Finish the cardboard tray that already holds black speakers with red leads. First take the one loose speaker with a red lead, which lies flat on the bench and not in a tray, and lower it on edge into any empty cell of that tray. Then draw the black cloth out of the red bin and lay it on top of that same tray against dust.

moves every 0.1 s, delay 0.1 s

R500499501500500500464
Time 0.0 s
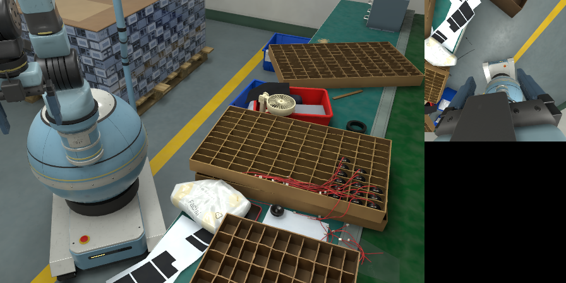C541 R408617396500600500405500470094e378524497

R506501501501501500500
R515504502501502500500
R526509503502503500500
R535513505503505500500
R543516505504506500500
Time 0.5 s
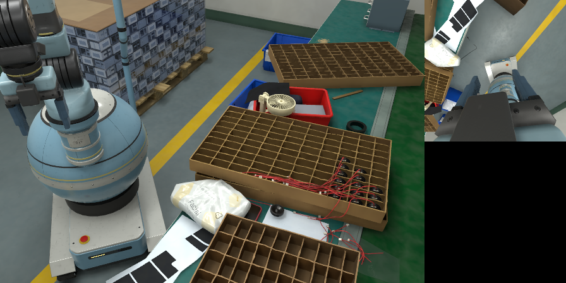C541 R416621397500600503404501473069e380524495

R549517506504507499500
R551518506504507499500
R551519506505507500500
R552519506505507500500
R552519506505507499500
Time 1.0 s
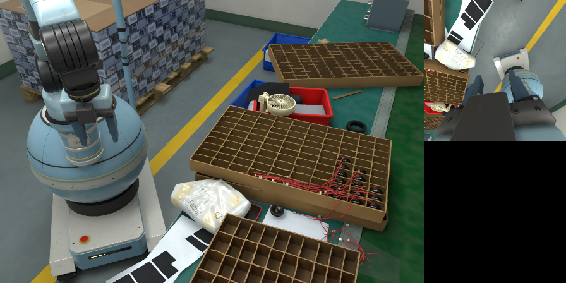C541 R443631400501599511401502486058e389528483

R551518506504507499500
R552519506504507499500
R552518506504507499500
R551518506505507499500
R552519506505507499500
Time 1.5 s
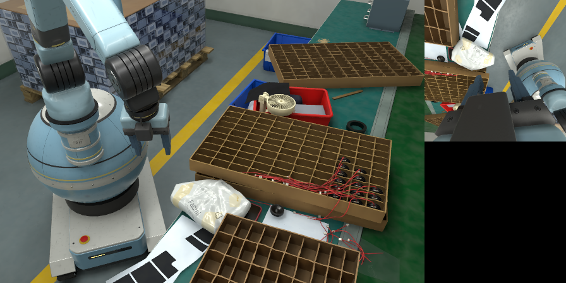C541 R472642403503598519400503500058e403535470

R552519506504508499500
R552518506504507499500
R551518506504507500500
R552519506505507500500
R552518506504507499500
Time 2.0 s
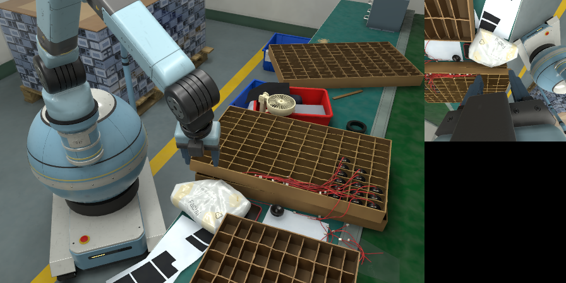C541 R500653407506596527401502514058e420546459

R552518505504507499500
R552518506504507499500
R551519506505508499500
R550518506504508499500
R546516505504506499500
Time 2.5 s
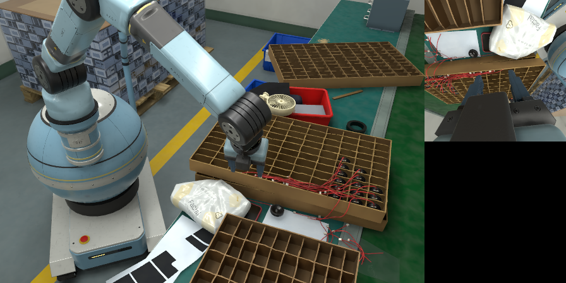C541 R528664410511593534404501528058e438562451

R540513504503505499500
R530510503502505499500
R522507503502503499500
R512503501501502499500
R505500501
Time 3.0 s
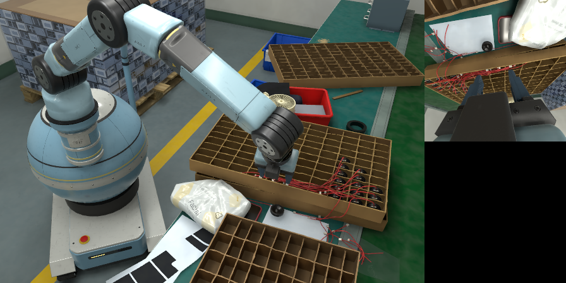C541 R546670412514591538406500535058e451577448

hold
hold
hold
hold
hold
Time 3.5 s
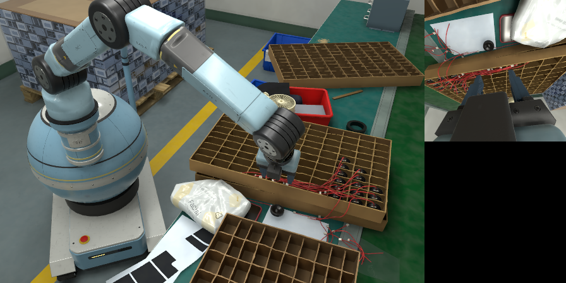C541 R547670412515591538407500536058e451577448

R499497501
hold
hold
hold
R503500500497500502466
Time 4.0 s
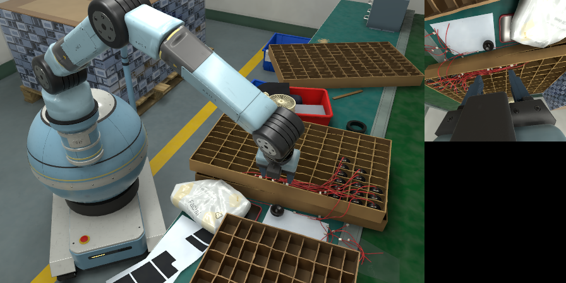C541 R546670412515591538407500536058e451577448

R506502500493500503500
R509504501490500504500
R510505500487500505500
R513507500484500506500
R515506499483500506500
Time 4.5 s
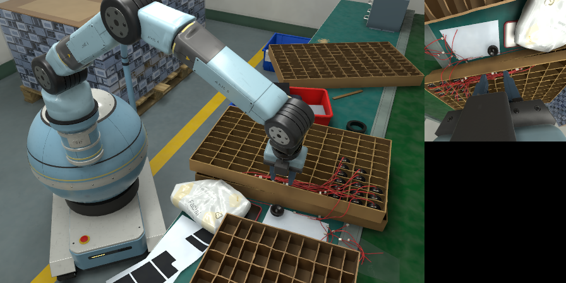C541 R551673412508597522407500536031e456578454

R515506499482500507500
R514507499482500507500
R515507501482500507500
R513509500482500507500
R511512503485500506500
